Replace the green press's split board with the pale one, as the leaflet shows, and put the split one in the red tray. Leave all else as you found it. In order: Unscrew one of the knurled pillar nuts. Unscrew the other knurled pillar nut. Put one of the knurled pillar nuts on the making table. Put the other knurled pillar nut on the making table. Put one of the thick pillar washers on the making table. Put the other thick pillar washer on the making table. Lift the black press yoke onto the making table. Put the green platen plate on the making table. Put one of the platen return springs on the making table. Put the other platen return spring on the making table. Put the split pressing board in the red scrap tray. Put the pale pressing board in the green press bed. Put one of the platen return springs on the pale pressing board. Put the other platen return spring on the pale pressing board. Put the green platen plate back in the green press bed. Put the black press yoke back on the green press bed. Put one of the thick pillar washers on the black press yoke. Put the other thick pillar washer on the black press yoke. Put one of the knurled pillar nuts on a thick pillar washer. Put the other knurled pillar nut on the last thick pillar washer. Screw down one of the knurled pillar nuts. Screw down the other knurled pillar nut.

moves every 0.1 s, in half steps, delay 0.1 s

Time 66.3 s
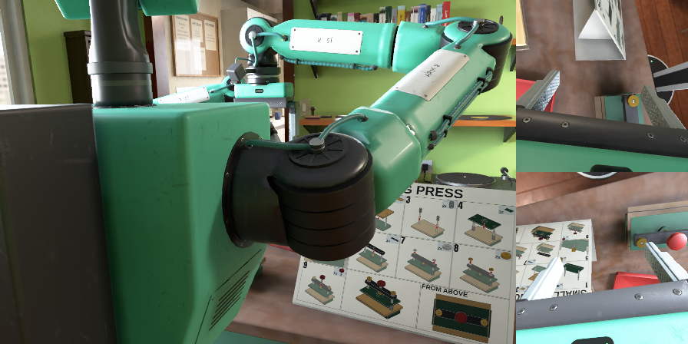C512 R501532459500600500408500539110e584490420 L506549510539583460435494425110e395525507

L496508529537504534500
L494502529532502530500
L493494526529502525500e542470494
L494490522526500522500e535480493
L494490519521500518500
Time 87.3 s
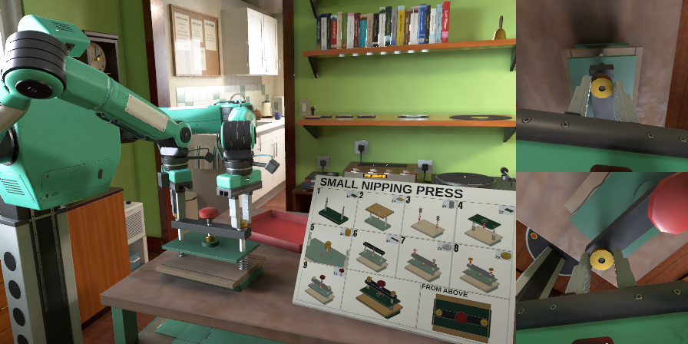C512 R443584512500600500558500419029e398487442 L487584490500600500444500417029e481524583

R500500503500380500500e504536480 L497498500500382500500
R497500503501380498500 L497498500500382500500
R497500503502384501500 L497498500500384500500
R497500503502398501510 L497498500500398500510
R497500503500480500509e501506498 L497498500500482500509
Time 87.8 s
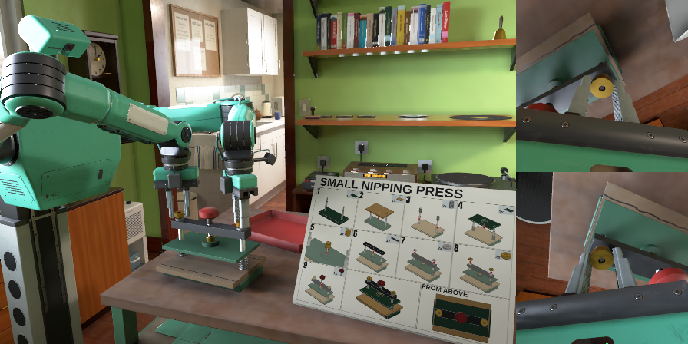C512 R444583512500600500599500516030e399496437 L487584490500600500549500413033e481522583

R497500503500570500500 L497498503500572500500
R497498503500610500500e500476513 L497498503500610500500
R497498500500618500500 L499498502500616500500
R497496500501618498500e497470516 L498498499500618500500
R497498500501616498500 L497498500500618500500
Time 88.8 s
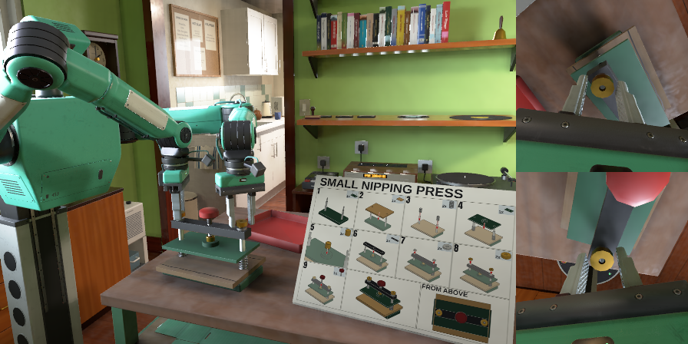C512 R444584513500600500488500401038e397483446 L487584490500600500403500477038e481525583

R497498500500616500500 L497498500500616500500
R497496500500618500500 L497498500500616500500e498498499
R497498500500600500486e497470534 L497498500500600500486
R497498500500516500500 L497496500500516500500
R497498500500428500500 L497498500500428500500
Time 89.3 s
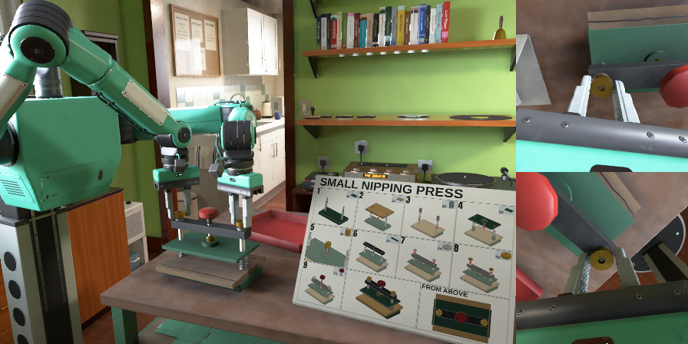C512 R444584513500600500412500453029e395472456 L487584490500600500425500567028e481524583

R498498499500390500500 L497498500500390500500
R498498499500382500500 L497498500500382500500
R500500500500382500500 L497498500500384500496
R500500500500382500496e506542468 L497498500500382500500
R500500500501382498500 L497498500500382500500
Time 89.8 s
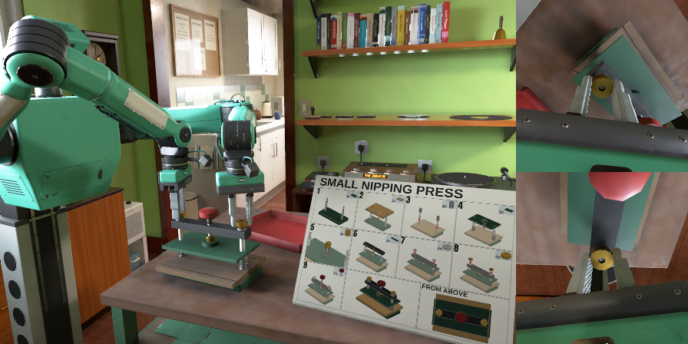C512 R443584513500600500506500400027e397484445 L487584490500600500409500459027e481524583

R500500500501382498500 L497498500500382500500
R499500502500384500500 L497498500500384500500
R500500503500382500500e507538480 L497498500500382500500
R500500503500382500500 L497498500500382500500
R497500503500384500500 L497498500500384500500
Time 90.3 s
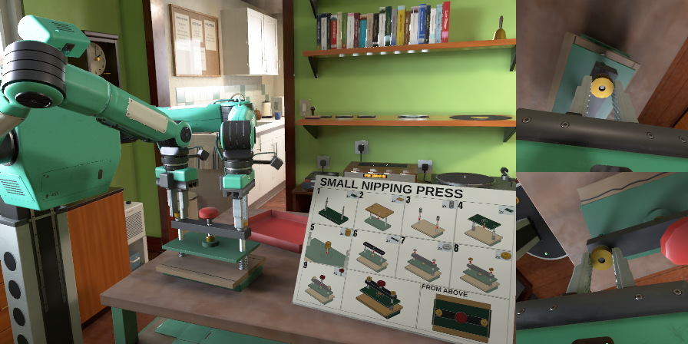C512 R444583512500600499588500453027e398492440 L487584490500600500487500401027e481523583

R497500503502384501500e503534484 L499498502500386500500
R497500503502390501500 L499498502500392500500
R497500503500432500500 L499498502500434500500
R496500502500476500500 L499498502500476500500
hold
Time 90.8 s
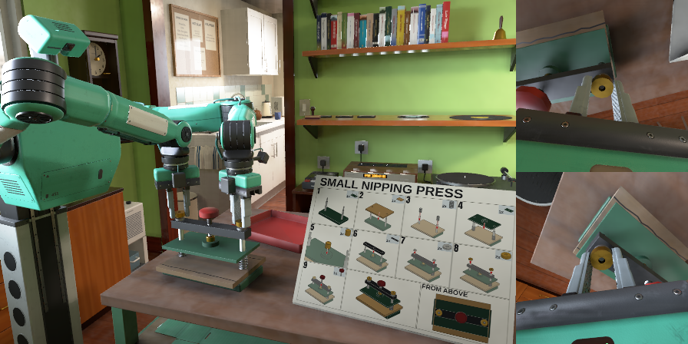C512 R444583512500600500593500536027e399498436 L487584490500600500565500424027e481522583

hold
R497500503502550501511 L497498500500550500511
R497500503502600501500e499480510 L496498502500600500500
R497500503500616500500 L497498500500616500500
R496498502500616500500 L499498502500618500500
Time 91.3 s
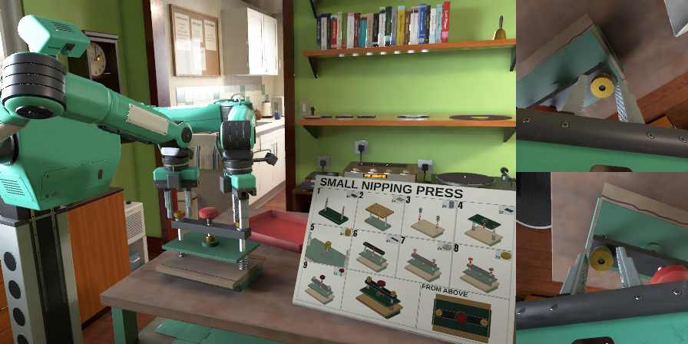C512 R444584513500600500599500489038e399496437 L487584490500600500524500403038e481523583

R497498500500618500500e498472517 L497498500500618500500
R497498500500616500500 L497498500500616500500e500500494
R497498500500616500500 L497498500500618500500
R497498500500616500500 L497498500498618499500
R497498500500618500500 L497500500500616500500
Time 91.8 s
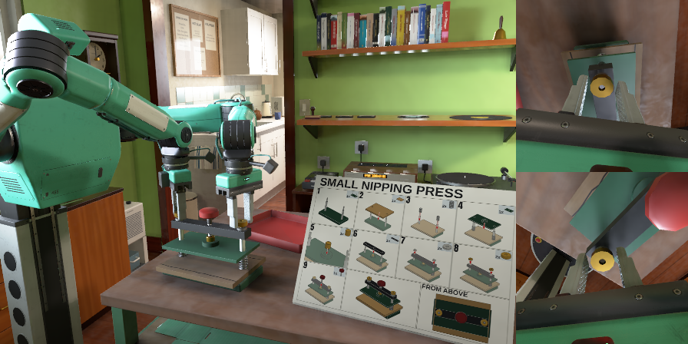C512 R444584513499600500534500406038e398487442 L487584490500600500423500437038e481523583

R499498502498618499500e492464530 L499498502500616500500
R497498500500614500500 L497498500500616500500
R497496500500618500500 L496496502500618500500
R497496500500616500500e496458541 L497496500500616500500e498498496
R497498500500598500486 L497500500500600500486
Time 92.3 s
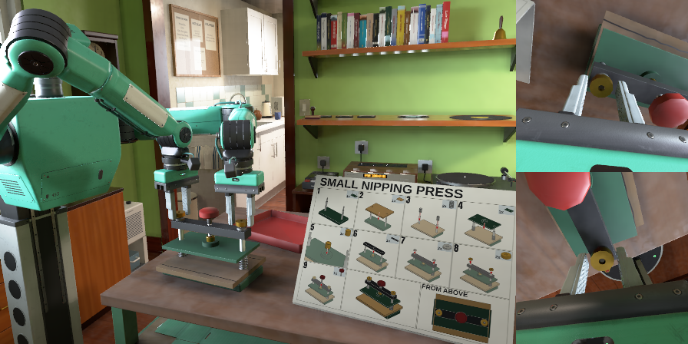C512 R444584513500600500429500430038e396477450 L487583490500600500409500542038e481525583

R499498502500518500500 L497498500500518500500
R499498502500428500500 L497498500500428500500
R497498500500388500500 L497498500500388500500
R497500500500380500494 L497498500500380500494
R499500502501382498500 L497498500500382500500
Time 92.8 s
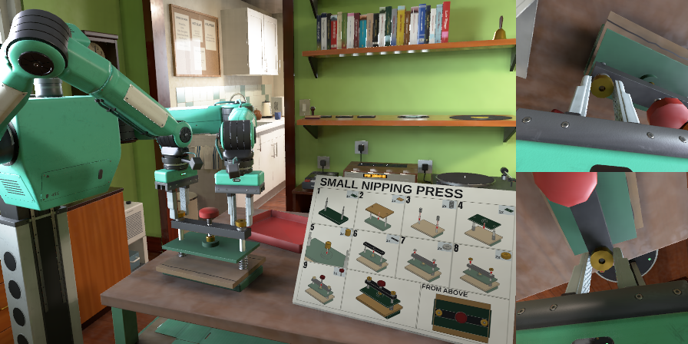C512 R444583513499600500462500407029e397480448 L487584490500600500400500503029e481525583

R499500502501382498500 L497498500500384500500e498494499
R499500502500382500500e507540474 L497498500500384500500
R499500502500380500500 L497498500500382500500
R499500502500382500500 L497498500500382500500
R499500502500380500500 L497498500500382500500
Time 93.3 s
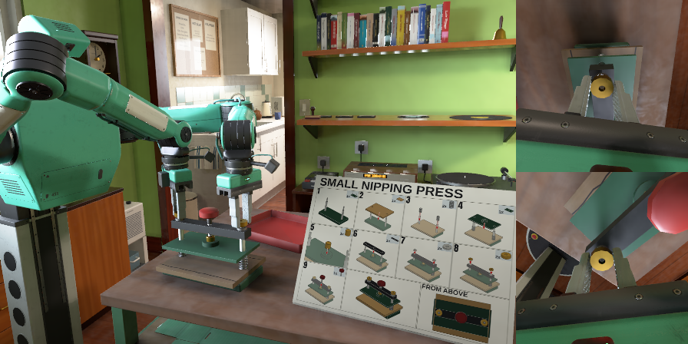C512 R444583513500600500558500419029e398488442 L487583490500600500445500417029e481523583

R499500502501382498500e504538480 L497498500500384500500
R499500502501382498500 L497498500500382500500
R499500502500382500500 L497498500500384500500
R499500502500398500510 L496498502500400500510
R497500500500480500509e501508498 L496498502500482500509
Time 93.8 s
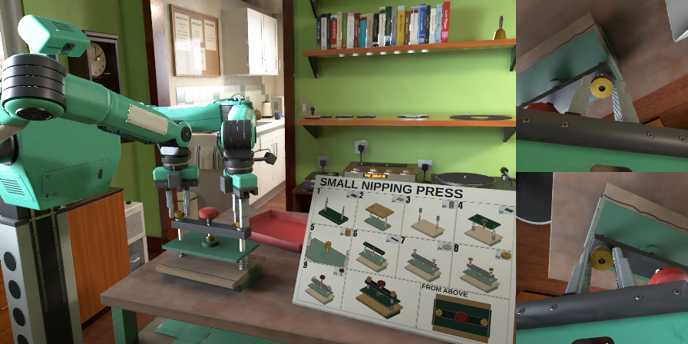C512 R444583513500600500599500516029e399497437 L487583490500600500549500413033e481522583

R496500502500570500500 L499498502500570500500
R497498503500610500500e500476513 L499498502500610500500
R499498502500618500500 L497498500500618500500
R498498499501616498500e497474513 L497498500498618499500
R497498500501618498500 L497498500498618499500
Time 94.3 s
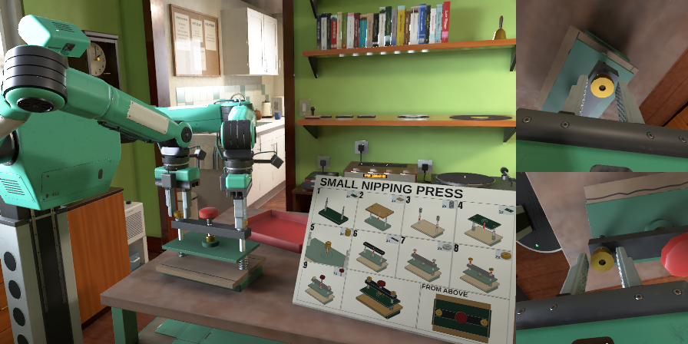C512 R444584513500600500585500447038e399494439 L487583490500600500479500402038e481523583

R497498500500618500500e499470520 L497498500500618500500
R497498500500616500500 L499498502500616500500
R499496502500616500500e498466524 L499498502500616500500
R497498500500614500500 L497498500500616500500
R497498500500616500500 L497498500500616500500
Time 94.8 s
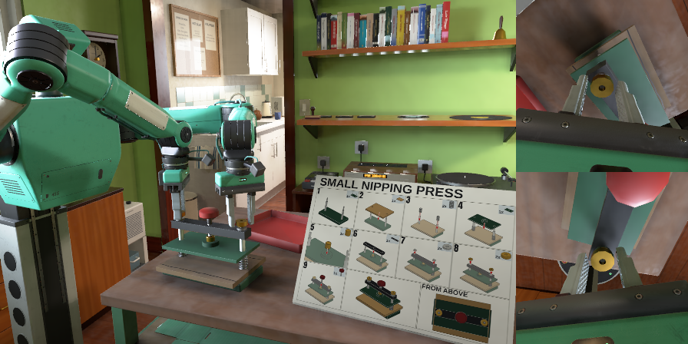C512 R444583513500600500478500402038e397482446 L487583490500600500401500488038e481525583

R497498500501618498500e494462534 L497498500498616499500
R499498502501616498500 L497498500498616499500e500502497
R496498502500598500486 L497498500500600500486
R497496500500516500500 L497498500500516500500
R498498499500428500500 L497498500500428500500
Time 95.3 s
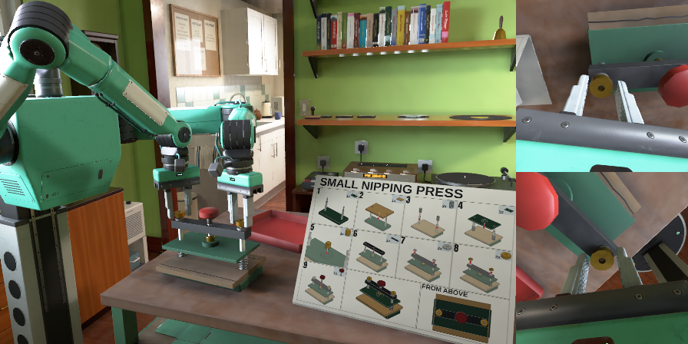C512 R444584513500600500415500448029e396474454 L487583490500600499422500562028e481525583

R498498499500390500500 L496498502502390501500
R498498499500380500500 L496498502500380500500
R500498500500380500494 L496498502500382500500e498492496
R500498500500382497500e506542471 L496498502500382500500
R499500502501382498500 L496498502500382500500
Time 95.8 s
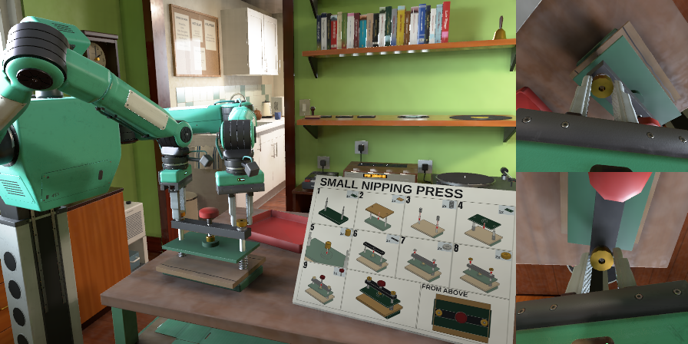C512 R444583513499600500496500400029e397483445 L487583490500600500405500469028e481524583

R497500500500384500500 L496498502500384500500
R497500500500384500500e506538478 L496498502502384501500
R497500500500384500500 L496498502500384500500
R497500500500384500500 L496498502500384500500
R497500500500384500500 L496498502500384500500
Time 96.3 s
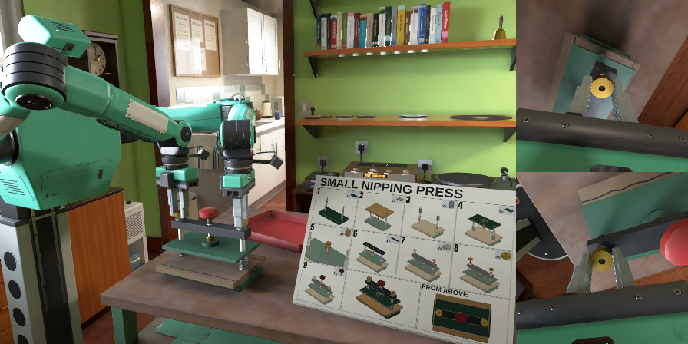C512 R444583513500600500588500453027e398492439 L487583490500600500486500401028e481522583

R497500500500382500500e503530487 L496498502500382500500
R497500500500392500500 L496498502499392502500
R497500500500434500500 L496498502500434500500
hold
L496498502500496500500
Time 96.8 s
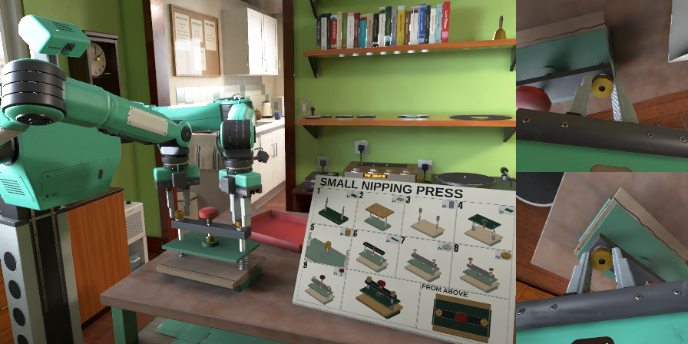C512 R444583513500600500593500536027e399499436 L487583490500600500566500425028e481522583

R497500500500500500500
hold
R497500500500508500511 L496500502502510501511
R497500500500550500500 L497500500502552501500
R497500500500594500500e499482510 L497498500500596500500
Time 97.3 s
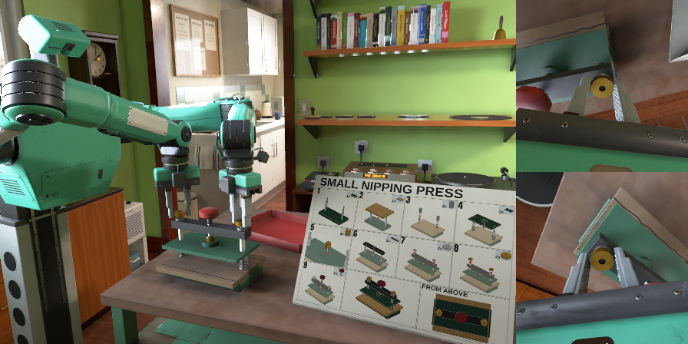C512 R444583513500600500596500529038e399499436 L487583490500600500560500420039e481522583

R499498502500614500500 L498498499500614500500
R499498502500618500500 L497498500500616500500
R497498500500616500500e498472514 L497498500500616500500
R497498500500618500500 L497498500500618500500
R497498500500616500500e499468520 L497498500500618500500
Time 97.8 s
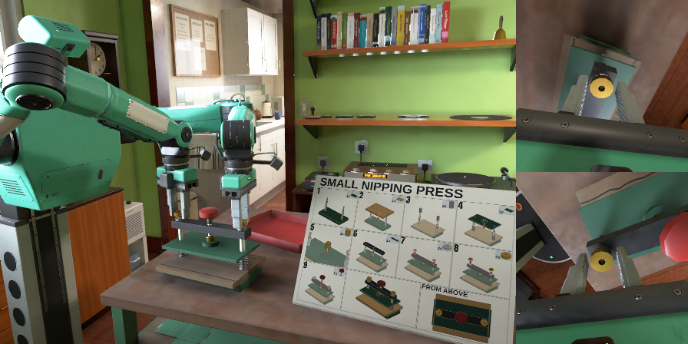C512 R444583513499600500570500429038e398492439 L487583490500600500457500410039e481523582

R497498500501616498500 L499498502500616500500
R499496502500616497500 L499498502500616500500
R496498502500614500500e498468530 L497498500500614500500
R497498500500618500500 L497498500499616502500
R499498502500616500500 L497498500499616502500
